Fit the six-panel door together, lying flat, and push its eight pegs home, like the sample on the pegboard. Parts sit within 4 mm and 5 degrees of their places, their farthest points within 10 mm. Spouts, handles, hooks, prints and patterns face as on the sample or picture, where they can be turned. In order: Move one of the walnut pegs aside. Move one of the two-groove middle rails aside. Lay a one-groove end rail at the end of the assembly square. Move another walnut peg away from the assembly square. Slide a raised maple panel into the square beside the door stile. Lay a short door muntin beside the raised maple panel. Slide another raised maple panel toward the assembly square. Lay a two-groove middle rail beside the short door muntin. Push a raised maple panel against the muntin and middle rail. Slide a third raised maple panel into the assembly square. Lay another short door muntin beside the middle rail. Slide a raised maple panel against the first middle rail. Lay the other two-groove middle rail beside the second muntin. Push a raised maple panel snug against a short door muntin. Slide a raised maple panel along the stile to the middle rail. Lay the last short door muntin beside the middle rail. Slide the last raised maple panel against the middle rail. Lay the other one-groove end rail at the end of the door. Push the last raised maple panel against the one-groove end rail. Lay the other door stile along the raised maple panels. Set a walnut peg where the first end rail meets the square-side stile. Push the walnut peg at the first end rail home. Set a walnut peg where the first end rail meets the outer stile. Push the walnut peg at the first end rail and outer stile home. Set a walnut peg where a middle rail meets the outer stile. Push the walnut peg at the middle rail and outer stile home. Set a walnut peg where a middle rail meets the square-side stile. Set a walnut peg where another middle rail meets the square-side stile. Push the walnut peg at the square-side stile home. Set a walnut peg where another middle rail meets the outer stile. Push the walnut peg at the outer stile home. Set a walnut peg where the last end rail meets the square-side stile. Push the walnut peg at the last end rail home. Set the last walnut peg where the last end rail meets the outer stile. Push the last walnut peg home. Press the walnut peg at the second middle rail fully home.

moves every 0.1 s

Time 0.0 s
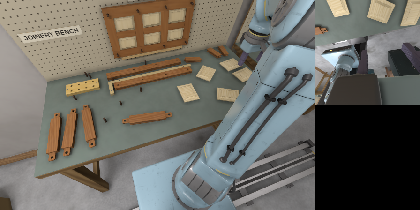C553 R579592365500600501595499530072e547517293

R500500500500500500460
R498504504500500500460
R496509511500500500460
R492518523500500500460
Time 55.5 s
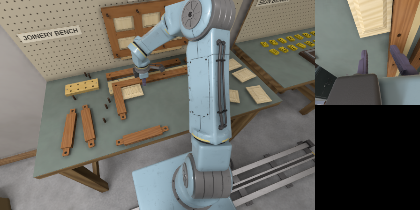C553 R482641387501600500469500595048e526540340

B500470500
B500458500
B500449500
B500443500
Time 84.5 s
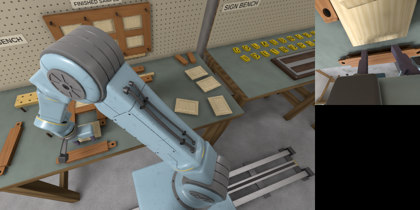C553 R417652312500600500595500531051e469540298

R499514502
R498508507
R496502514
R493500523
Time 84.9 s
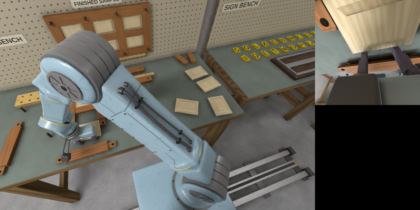C553 R416656315499600500595501531051e467543300

R490501529
R489500532
R490500530
R492500525
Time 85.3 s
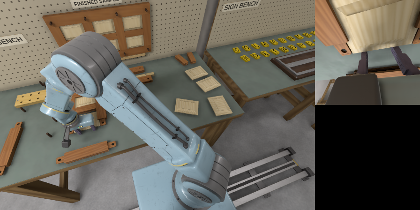C553 R412656328500600500595500531051e466547308

R494501518
R497500508
hold
hold
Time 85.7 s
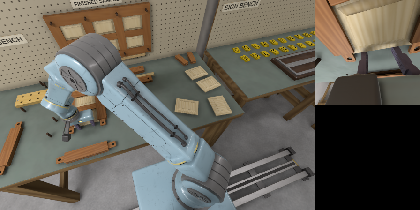C553 R410656333500600500595500531051e465549310

R501493498
R502486495
R504477495
R507472499500499500500
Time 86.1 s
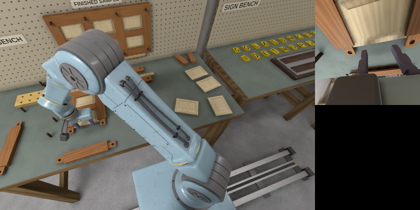C553 R411650331499600500595500531051e468545308

R519477503500496500500
R533488505500492500500
R546496507500489500500
R555499508500488500500
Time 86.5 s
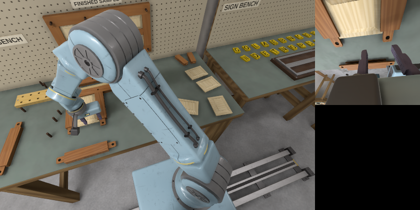C553 R422644333499600500592501539051e479537308

R558500508500487500500
R559500509500486500500
R559500509500486500500
R558500509500487500500
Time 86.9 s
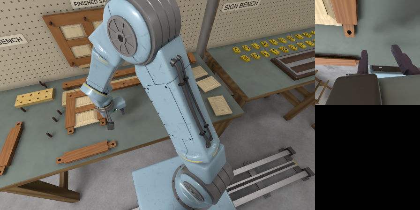C553 R451644337499600500581501559051e494529310

R559500509500487499500
R558499509499487499500
R559499509499487500500
R559500509500487500500
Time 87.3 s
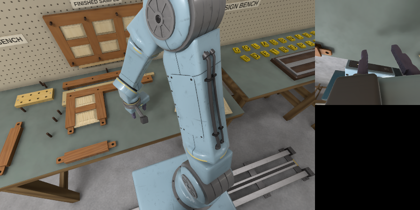C553 R477644341499600500567501574051e510524312

R560500509500486500500
R559500509500486500500
R559500510500487500500
R557500509500487500500
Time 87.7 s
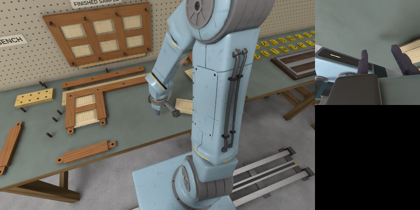C553 R503644344499600500551501586051e525522312

R558500509501486500500
R559500509501486500500
R560500509500487500500
R559501510500487500500
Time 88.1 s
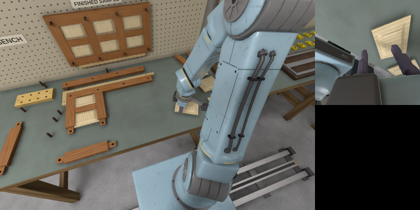C553 R529644348499600500532500595051e540521311

R555505509500489500500
R548509507500492499500
R535510506500495499500
R522509504
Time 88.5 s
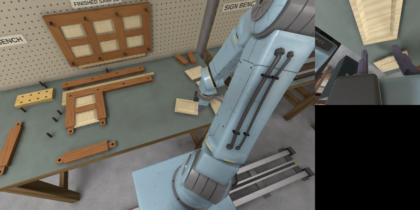C553 R550647351499600500520500598051e552524313

R510506502
hold
hold
hold
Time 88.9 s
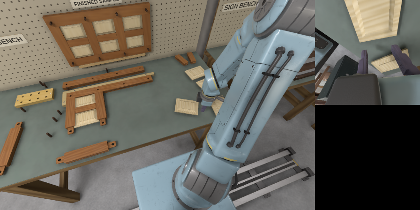C553 R553649352500600500520500598051e554525315

R500507501
R500514501501500499500
R500518501
R499516501
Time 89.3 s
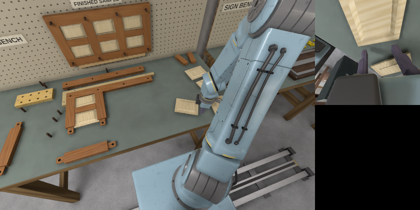C553 R553653352500600500520499598051e553528320

R495510501
R489503501
R484500501500503500500
R481500502500505500500
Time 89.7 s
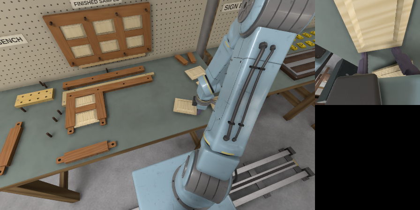C553 R549657353500600500522499598051e550529324

R479500502500506500500
R478500502500507500500
R478500502500506500500
R479500503500505500500
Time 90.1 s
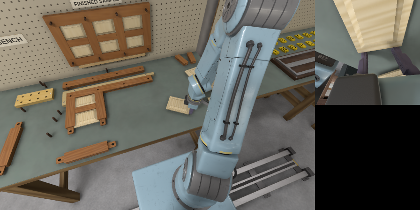C553 R539657354500600500531499595051e543529325

R481499504500504500500
R482500505500503500500
R483500505500503500500
R483500506
